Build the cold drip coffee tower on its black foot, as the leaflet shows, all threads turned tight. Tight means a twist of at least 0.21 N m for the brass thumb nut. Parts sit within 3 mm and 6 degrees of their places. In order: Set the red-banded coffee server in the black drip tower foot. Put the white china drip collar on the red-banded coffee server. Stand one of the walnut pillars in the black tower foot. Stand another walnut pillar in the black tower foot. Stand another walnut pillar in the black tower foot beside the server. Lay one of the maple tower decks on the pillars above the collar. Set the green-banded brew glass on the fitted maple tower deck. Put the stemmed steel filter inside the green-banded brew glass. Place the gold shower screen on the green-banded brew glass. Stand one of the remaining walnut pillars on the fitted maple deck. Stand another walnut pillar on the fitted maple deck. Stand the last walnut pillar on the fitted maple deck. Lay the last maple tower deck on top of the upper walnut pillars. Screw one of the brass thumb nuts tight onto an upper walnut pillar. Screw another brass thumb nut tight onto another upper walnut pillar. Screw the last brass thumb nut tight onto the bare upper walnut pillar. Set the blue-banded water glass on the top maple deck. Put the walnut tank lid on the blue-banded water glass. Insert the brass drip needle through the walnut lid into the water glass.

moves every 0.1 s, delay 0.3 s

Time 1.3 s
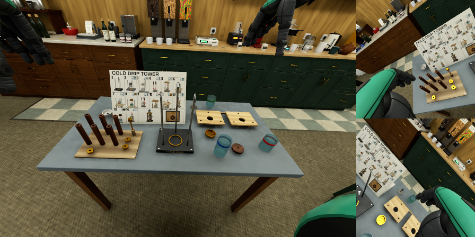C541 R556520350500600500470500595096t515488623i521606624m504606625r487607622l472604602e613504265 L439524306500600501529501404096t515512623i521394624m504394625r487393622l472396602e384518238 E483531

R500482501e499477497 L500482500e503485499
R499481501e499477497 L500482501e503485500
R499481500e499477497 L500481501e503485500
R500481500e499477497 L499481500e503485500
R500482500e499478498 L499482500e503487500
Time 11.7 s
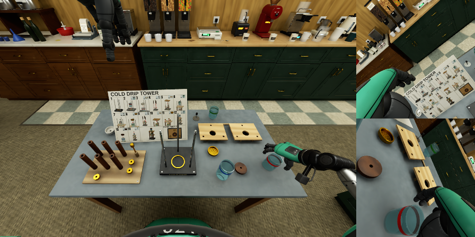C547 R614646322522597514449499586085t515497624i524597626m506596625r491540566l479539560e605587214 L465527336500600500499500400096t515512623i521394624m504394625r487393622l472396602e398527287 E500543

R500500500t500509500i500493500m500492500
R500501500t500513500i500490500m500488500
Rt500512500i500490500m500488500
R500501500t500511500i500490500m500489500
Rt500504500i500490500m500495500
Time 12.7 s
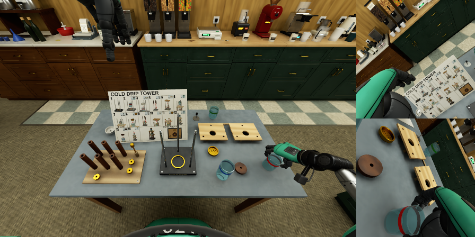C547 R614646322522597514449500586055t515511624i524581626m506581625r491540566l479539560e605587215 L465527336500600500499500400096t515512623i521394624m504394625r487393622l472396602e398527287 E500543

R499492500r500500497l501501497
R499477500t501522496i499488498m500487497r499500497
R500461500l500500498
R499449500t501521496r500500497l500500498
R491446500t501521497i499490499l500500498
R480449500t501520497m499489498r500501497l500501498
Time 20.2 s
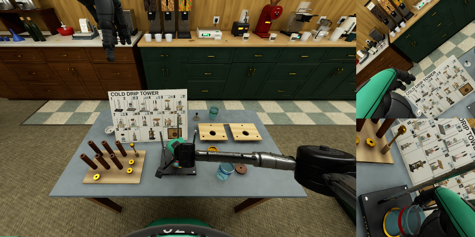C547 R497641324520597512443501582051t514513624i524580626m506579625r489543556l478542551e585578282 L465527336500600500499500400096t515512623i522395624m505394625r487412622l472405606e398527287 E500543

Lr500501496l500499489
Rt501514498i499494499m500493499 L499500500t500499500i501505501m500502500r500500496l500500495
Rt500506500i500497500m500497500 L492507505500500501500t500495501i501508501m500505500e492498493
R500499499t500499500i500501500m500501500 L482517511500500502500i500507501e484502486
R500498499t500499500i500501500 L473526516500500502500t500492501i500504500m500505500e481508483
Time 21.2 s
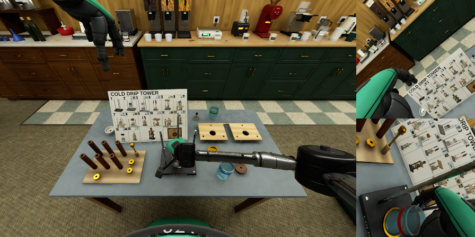C547 R497640323520597512443501582055t514511625i524581626m506581625r489543556l478542551e586578282 L454537342497600500499500400087t515504624i524403625m506401625r490459567l478461560e390530280 E500543

R500445500t501497500i500504500r500498504l501498506e502479512 L464536522501499504500r500500501l500500501
R500444500r500498506l501499503e500479512 L463535522500499504500
R500445500r500499505 L463536522500500504500
R499444500r500499505l500500502 L464535523501500504500
R499445500r500500502 L464536522500499504500
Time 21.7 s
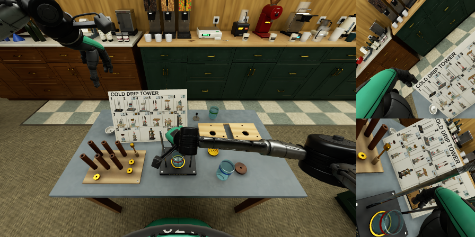C547 R497619324519597513443501582070t514504625i524589626m506589626r490541560l478541555e588571286 L434557355489599500501500400083t515502625i524404625m506403625r490460566l479461559e383538271 E500543

R500445500r500500501 L464535522500499504500
R500445500e492475513 L464534522501500504500
R500446501l501499501e491472513 L464535522501500504500
R507457505e500479506 L464536522501499504500
R516473510e508488499 L466537522501499504500
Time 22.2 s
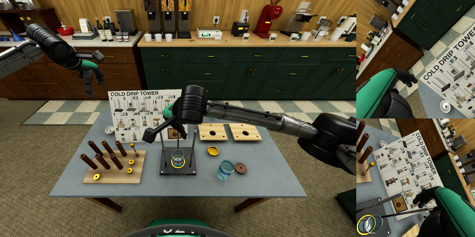C547 R498589324520597513443501582070t515504625i524589626m506589625r490540566l478540558e586560293 L413576367482598499502499400084t515502625i524404625m506403625r490460566l479461560e382543269 E500543

R526495518l500500501 L474541517501500503500
R534515524 L485548511500500502500
R539526526 L493551506
R539531525 L500554502
R538532524 L502556500
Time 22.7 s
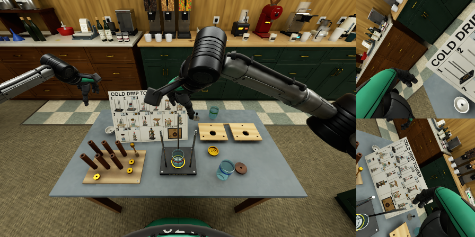C547 R504571328520597513443501582070t515504625i524589626m506589625r490540566l479539559e589552294 L395597378476597499502500400084t515502625i524404625m506403625r490460566l479461560e385549271 E500543

R537532525 L501556500
R537532525 L501556500
R537532525 L501555500
R538531525 L501548500
R538531525e511500486 L501538500501500500500e515513507
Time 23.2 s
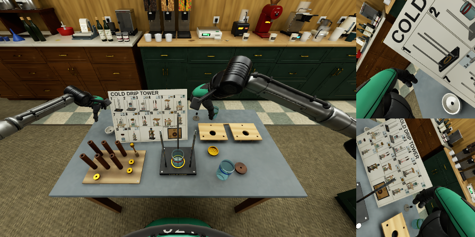C547 R524587342520597512443501582070t515504625i524589626m506589625r490540566l478539560e604557281 L393627380475597499503500400084t515502625i524404625m506403625r490460566l479461560e390559274 E500543

R537531525 L501522500
R536530525 L500507500
R532527521
R526522517
R515513510
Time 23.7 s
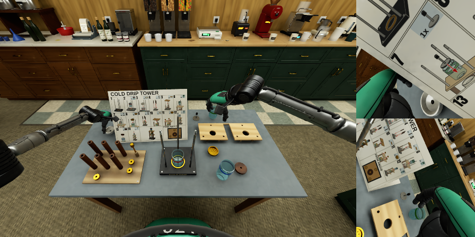C547 R544604356520597512443501582070t515504625i524589626m506589625r490540566l478539560e611558273 L393650379475597500503500400084t515502625i524404625m506403625r490460566l479461560e398568278 E500543

R505504503
hold
hold
hold
hold
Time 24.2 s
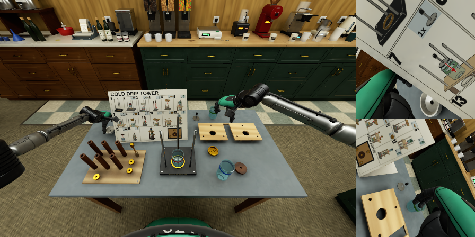C547 R555614364520597512443501582070t515504625i524589626m506589625r490540566l478539560e611560271 L393650379475597500502500400084t515502625i524404625m506403625r490460566l479461560e398568278 E500543

L501509500
L501518501
L501521500
L500518500
L500511500
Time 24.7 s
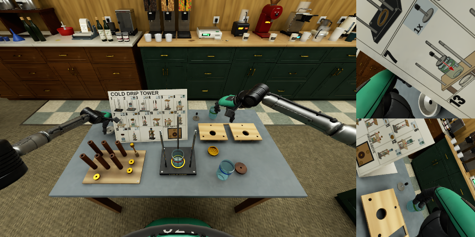C547 R555614364520597513443501582070t515504625i524589626m506589625r490540566l478539560e611560271 L393653379475597500503500400084t515502625i524404625m506403625r490460566l479461560e399568278 E500543

hold
hold
hold
R500500500
L500500500t500498500i500503500m500503500
L500501500t500493500i500508500m500508500
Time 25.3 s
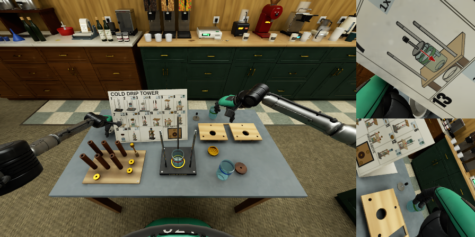C547 R555614364520597513443501582070t515504625i524589626m506589625r490540566l478539560e611560271 L393659380475597500503500400084t515502625i524404625m506403625r490460566l479461560e404572280 E500543

L500502500t500489500i500512500m500512500
Lt500490500i500512500m500512500
L499501499501500500500t500490500i500511500m500512500
Lt500491500i500505500m500505500
Lt500497500i500504500m500504500
L500500500i500502500
Lt500491499i499506499m500506499r500500498l500499498
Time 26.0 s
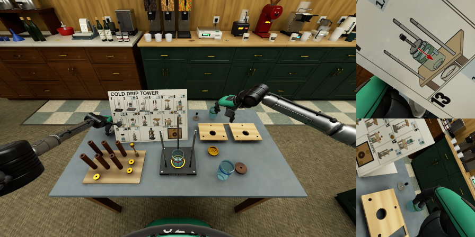C547 R555614364520597512443501582070t515504625i524589626m506589625r490540566l478539560e611560271 L393660380475597500503501400057t515490625i524419625m506418625r490460566l479461560e404572280 E500543

L500497500t501482498i499509499m500509498r500500497l501500497
L500485500t501481497i499509499l501500497
L500469500t501479497i499511499m500511498r500500497l501499497
L500455500i499512499r500500497l501500497
L500447500t501481497l500500498
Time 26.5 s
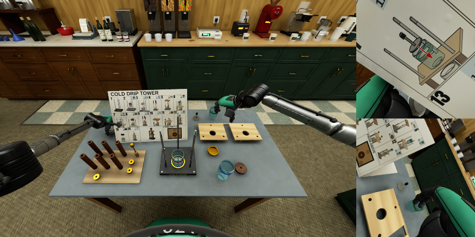C547 R555614364520597512443501582070t515504625i524589626m506589625r490540566l478539560e611560271 L393659379475597500502501400051t515487625i524421625m506422625r490460564l479461558e404572280 E500543

L501444499t501483498i499510499m500509498r500500497l500500498e478474492
L501443500t501485498i499509499m500508498l500500498
L500444500t501486498i499507499m500507498r500499497l500499498
L502445499t500488499r500499497l500499498
L510447495499502499500i500506499m500506499
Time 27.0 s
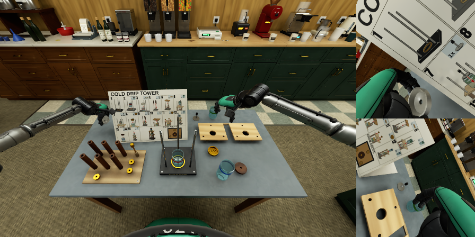C547 R555614364520597513443501582070t515504625i524589626m506589625r490540566l478539560e611560271 L393633380474597501502502400050t515487625i524422626m506422626r490460560l479460554e392562275 E500543

L520451490499504499500t500488499m500505499r500499498l500499499
L531459484499505500500l500499499
L540468480499506500500t501485498i499507499m500506498r499499499
L545474478500507500500r499498499
L547479476500508500500e495492495
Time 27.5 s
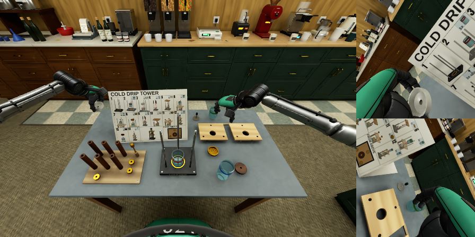C547 R555614364520597512443501582070t515504625i524589626m506589625r490540566l478539560e611560271 L399605377475597502499501400051t515488625i524422625m506422625r490458557l478459551e385553271 E500543

L547481475499508500500t501486499m500507499r500499500e497492498
L548482476499508499500
L548481476499508499500
L548481476499508499500
L548481476499508500500
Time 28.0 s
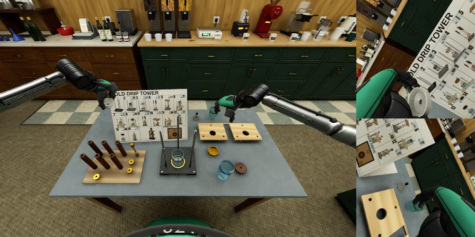C547 R555614364520597512443501582070t515504625i524589626m506589625r490540566l478539560e611560271 L423592364475597505485501401051t515488624i524422625m506422625r490457556l478458551e382548267 E500543

L548482476499508500500
L548481476500508500500
L547481476500508500500e512496517
L547481476499508500500e516494521
L547480476499508499500t501487499m500506499
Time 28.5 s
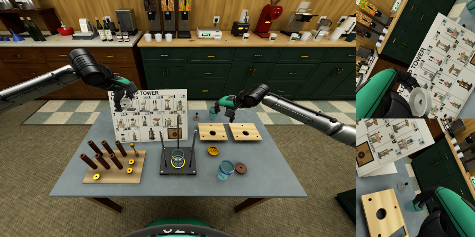C547 R555614364520597512443501582070t515504625i524589626m506589625r490540566l478539560e611560271 L449582351476597508470501405051t515488625i524422625m506422625r490457556l478458551e384548271 E500543

L547481476500508499500
L547481476500508500500
L547482476500508500500
L547484476500508500500e532492525
L545492476499508500500e531493522
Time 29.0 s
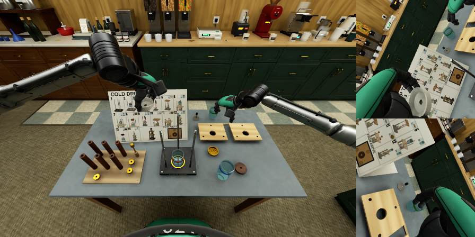C547 R555614364520597512443501582070t515504625i524589626m506589625r490540566l478539560e611560271 L474572338478597512456501410051t515488625i524422625m506422626r490457556l478458551e393546283 E500543

L541503478499507500500
L529521485500505500500
L515537492
L505549496500501499500
L501554498
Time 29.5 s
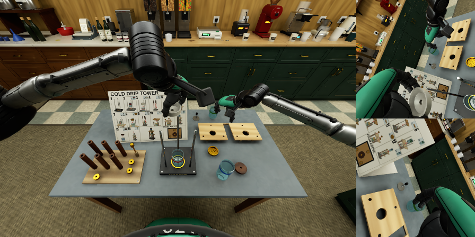C547 R555614364520597512443501582070t515504625i524589626m506589625r490540566l478539560e611560271 L498568325479597515444500417051t515488625i524422625m506422626r490457556l478458551e410543295 E500543

L499555500e494522491
L500555500e495520491
L500555499e497522490
L500556499e499523490
L499555499e500522491
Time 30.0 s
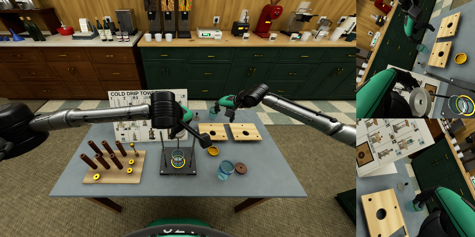C547 R555614364520597513443501582070t515504625i524589626m506589625r490540566l478539560e611560271 L501596324479597515443500418051t515488625i524422625m506422626r490457556l478458551e411555293 E500543

L499553499t501485498e502521491
L500546500e503518492
L500535500e503513494
L500519499t501487499m500507498
hold
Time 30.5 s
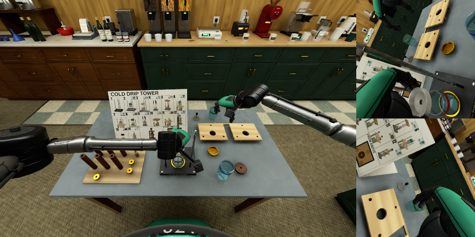C547 R555614364520597512443501582070t515504625i524589626m506589625r490540566l478539560e611560271 L500626324479597515443500418051t515488625i524422625m506422626r490457556l478458551e411567288 E500543

hold
L500499500
L500500500t501485498
L500501502
L500502504500500499500
L500502503
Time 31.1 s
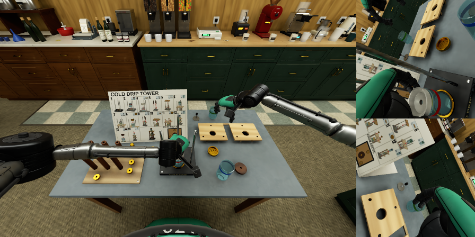C547 R555614364520597513443501582070t515504625i524589626m506589625r490540566l478539560e611560271 L501633324480597515443501418051t516488625i524422625m506423625r490457556l478458551e412571287 E500543

L500503501
L500504500t500486499
L500505500
L500504500
L500504500
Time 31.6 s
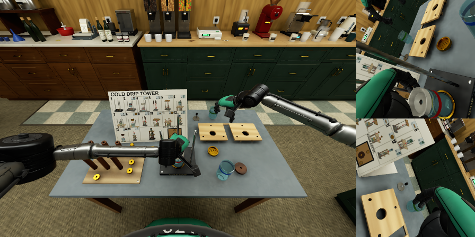C547 R555614364520597512443501582070t515504625i524589626m506589625r490540566l478539560e611560271 L501635325481597515443501418051t516488624i524422625m506423625r490457556l478458551e412571286 E500543

hold
L500499500
hold
L500500500
hold
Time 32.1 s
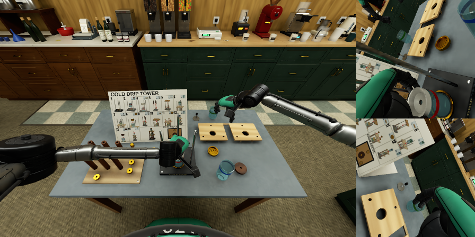C547 R555614364520597513443501582070t515504625i524589626m506589625r490540566l478539560e611560271 L501637325481597515443501418051t515488624i524422625m506423625r490457556l478458551e412572286 E500543

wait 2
L500499499t501488499i499506500m500505499
Lt501494500i500503500m500502500
L499498500t500501500i500499500m500499500
L499496500
L500485500t500502500i500498500m500498500
L501472500t500502500i500498500m500498500
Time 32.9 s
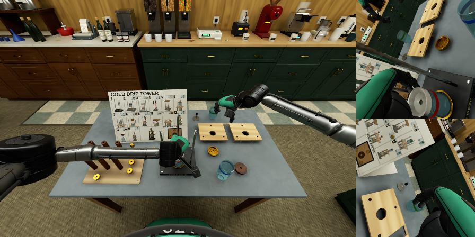C547 R555614364520597512443501582070t515504625i524589626m506589625r490540566l478539560e611560271 L501636325481597515443501418051t515488625i524422626m506422625r490457556l478458551e412572286 E500543

L500459500t500504500i500496500m500496500
L500451500t500507500i500491500m500490500r500502503l500502504e496480509
L500447500t500504500r500501503l500501503e497477510
L500446500499500500500r500502506l501502506e499477509
L499446501e499478508
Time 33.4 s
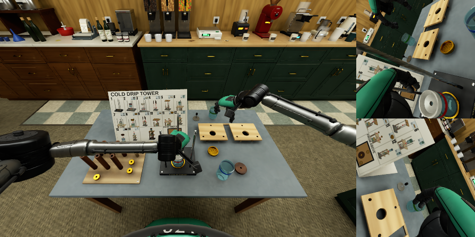C547 R555614364520597513443501582070t515504625i524589626m506589625r490540566l478539560e611560271 L501625325481597515443501418058t515492625i524419626m506419625r490457556l478458551e410569287 E500543

L497446501l500500503e499479507
L495447501r500500502l500500502e497478506
L492447501499500500500r500500502e495477504
L485450503499500499500r500500502e490478499
L478457504499499498500r500500502l501500501e483481493
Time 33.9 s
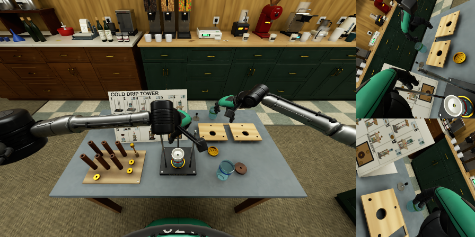C547 R555614364520597512443501582070t515504625i524589626m506589625r490540566l478539560e611560271 L500596325481597514443501418070t515496625i524411626m506411625r490459562l478461557e409557292 E500543

L469475505498499498500
L462495506497499497500
L458514507497498497500
L456526507497498497500
L456531507498499497500
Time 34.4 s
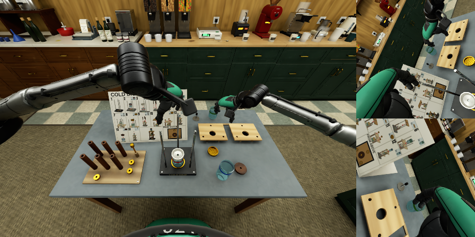C547 R555614364520597513443501582070t515504625i524589626m506589625r490540566l478539560e611560271 L490573327483598513443501418070t515496625i524411626m506410625r490459565l479461559e401547289 E500543

L457532507498499496500
L457532507498499496500
L457532507498498497500
L457532507497498497500
L457532507497499496500
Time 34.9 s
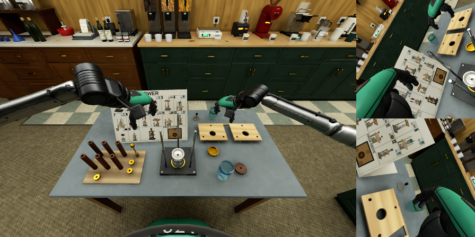C547 R555614364520597512443501582070t515504625i524589626m506589625r490540566l478539560e611560271 L467586331490599507446501416070t515496625i524411626m506410625r490459565l479461559e383549268 E500543

L457532507498499496500
L457533506498499497500
L459535506498498497500
L464536505498498497500
L474534504
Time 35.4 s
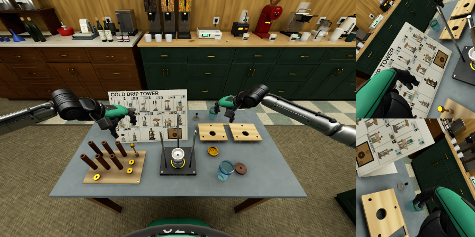C547 R555614364520597513443501582070t515504625i524589626m506589625r490540566l478539560e611560271 L444604335497600503448501415070t515496625i524411626m506410625r490459565l479461559e374547251 E500543

L485529502
L494516501500500500500
L499505500
hold
hold
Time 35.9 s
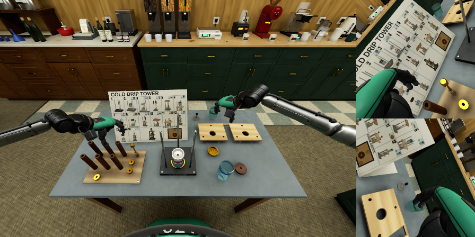C547 R555614364520597513443501582070t515504625i524589626m506589625r490540566l478539560e611560271 L428622337501600500449500414070t515496625i524411626m506410625r490459565l479461559e374548247 E500543

hold
hold
L500505500t500495500i500505500m500506500
L500511500t500490500i500510500m500511500
L500516500t500489500i500511500m500512500
L501518500t500491500i500504500m500505500
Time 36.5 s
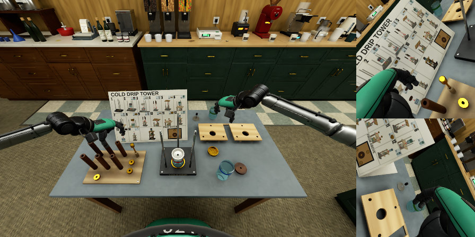C547 R555614364520597513443501582070t515504625i524589626m506589625r490540566l478539560e611560271 L427624337501600500450500414070t515496625i524411626m506410625r490459565l479461559e374548247 E500543

L501517499t500497500i500504500m500504500
L500513499t500498500
L500507500t500497499i499504499m500504499
Lt500499500i500501500m501500500
hold
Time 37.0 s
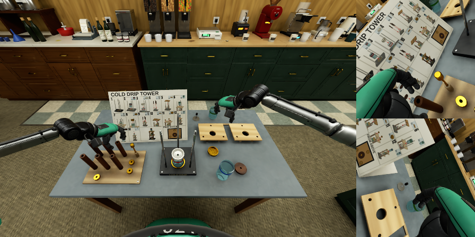C547 R555614364520597513443501582070t515504625i524589626m506589625r490540566l478539560e611560271 L428632337501600500450500414047t515484625i524421626m506422626r490459565l479461559e375551249 E500543

Lm500499500
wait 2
L499501500500499499500t500494500i500506500m500506500
Lt500488500i500512500m500511500
L500502500t500487500i500513500m500512500
L500501500501500500500t500488500i500512500m500512500e500497502
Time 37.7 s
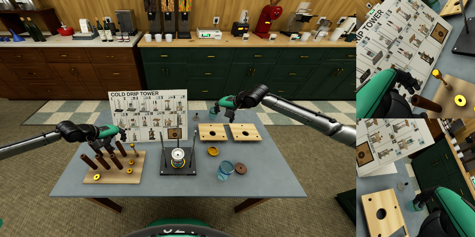C547 R555614364520597513443501582070t515504625i524589626m506589625r490540566l478539560e611560271 L428634337501600500450500414044t515483625i524424626m506424625r490459565l479461559e375552249 E500543

L500501499t500495500m500505500
Lt500496500m500505500
Lt500496498i499503499m500501499
Lt501492497i499503498r500500497l500500498
L500498500m500501499
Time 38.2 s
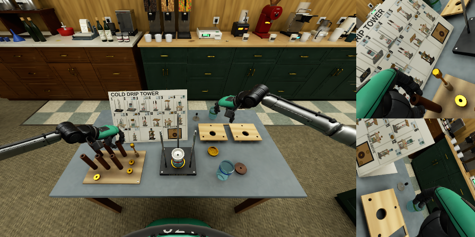C547 R555614364520597513443501582070t515504625i524589626m506589625r490540566l478539560e611560271 L427634338501600501450502413016t515470625i524439626m506438626r490459565l479461559e375551250 E500543

L500485500t501491498i499506499m500504499r500500497l501500497
L500469500t501493499r500500497
L500455500l501499498
L501448500r500500497l500500498
L502445500
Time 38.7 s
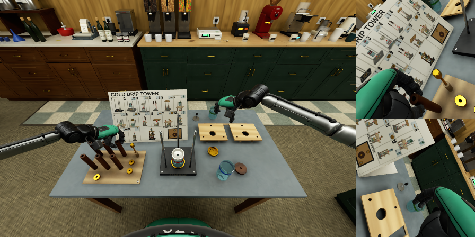C547 R555615364520597512443501582070t515504625i524589626m506589625r490540566l478539560e611560271 L427632337501600501450501413014t515468624i524439626m506438625r490459563l479461557e375550249 E500543

L504445500t501492498i499505498r500499498l500499498
L506445499499499500500
L508445498
L512446498500498500500
L516447497500497500500
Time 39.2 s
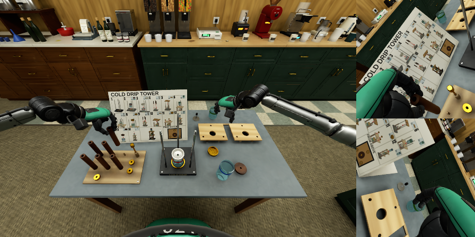C547 R555614364520597513443501582070t515504625i524589626m506589625r490540566l478539560e611560271 L428605337501600501450502413014t515469625i524440626m506440625r490459559l479460554e372542244 E500543

L522450496499497500500
L527454495500496500500
L536461493500494500500e507499527
L543468492500493500500
L548475491500493500500
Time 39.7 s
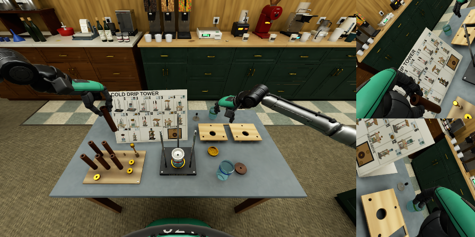C547 R555614364520597513443501582070t515504625i524589626m506589625r490540566l478539560e611560271 L436576336501600501454501411014t515469625i524440626m506440625r490458559l479459553e373539247 E500543

L551480490500492500500
L552482489500492500500
L552483489500492500500
L552483489500492500500e538487546
L552483490500492500500
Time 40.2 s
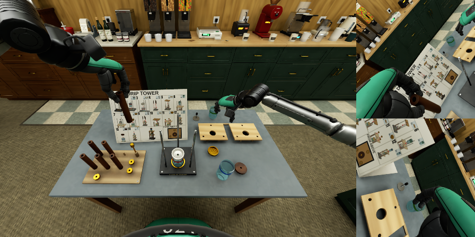C547 R555614364520597513443501582070t515504625i524589626m506589625r490540566l478539560e611560271 L459559331501600501466501406014t515469625i524440626m506440625r490458559l479459553e380539266 E500543

L551482490500492500500
L552483489500492499500e549475532
Re500500500 L553486488500492499500t502492498e548462523
L552491488500492500500e546456514
L546504490500492500500e541464508
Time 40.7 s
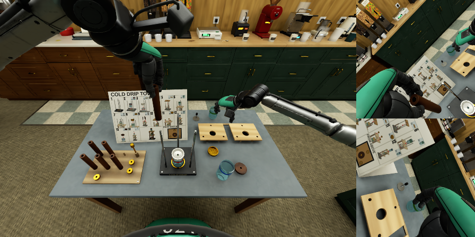C547 R555614364520597513443501582070t515504625i524589626m506589625r490540566l478539560e611560271 L487550325500600501480501402014t515469625i524440626m506440625r490458559l479459553e402533290 E500543

L537518492500494500500
L522526495500497499500
L509528498500499499500
L501518500
hold
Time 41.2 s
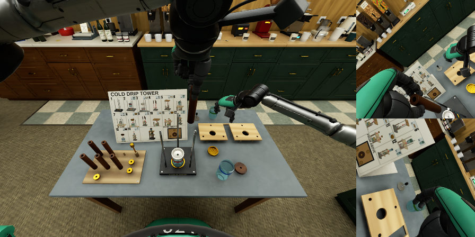C547 R555614364520597512443501582070t515504625i524589626m506589625r490540566l478539560e611560271 L512550319499600501495500400014t515469625i524440626m506440625r490458559l479459553e426516299 E500543

hold
hold
hold
L500500500
L500501500
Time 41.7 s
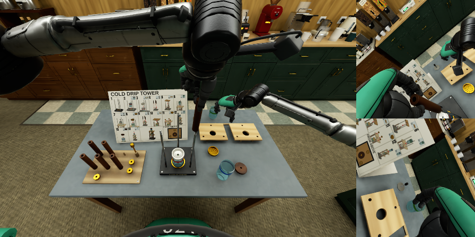C547 R555614364520597513443501582070t515504625i524589626m506589625r490540566l478539560e611560271 L515557319500600500496501400014t515469625i524440626m506440625r490458559l479459553e428519300 E500543

L500502499500499499500
L500503499
L500504499500500499500
L500504500
L500505500
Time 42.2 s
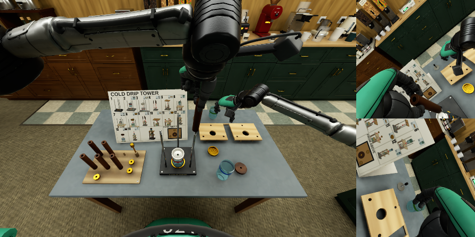C547 R555614364520597512443501582070t515504625i524589626m506589625r490540566l478539560e611560271 L515558318501600500496501400014t515469625i524440626m506440625r490458559l479459553e428519300 E500543

L500505500
L500504499
L499503500
hold
L500500500
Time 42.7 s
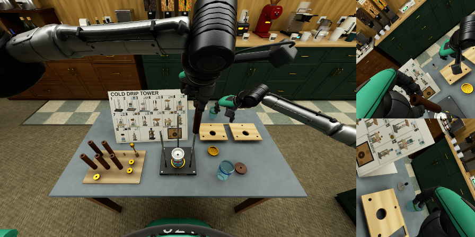C547 R555614364520597512443501582070t515504625i524589626m506589625r490540566l478539560e611560271 L515560318502600500496500400014t515469625i524440626m506440625r490458559l479459553e428521300 E500543

hold
hold
L500501500
L499504499
L499510499
L500517500
